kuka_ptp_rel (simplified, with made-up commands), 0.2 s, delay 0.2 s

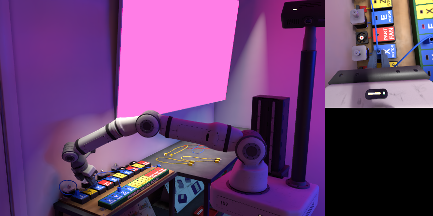R joints 60 74 44 -31 77 124, 306 -659 55, -53 -7 -84, -12 99 -1, 11. Torso joints 557. Base. Camera 1124 431 654, -76 -62 -18, -63 78 0

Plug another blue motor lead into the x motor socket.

GRIP(0.0)
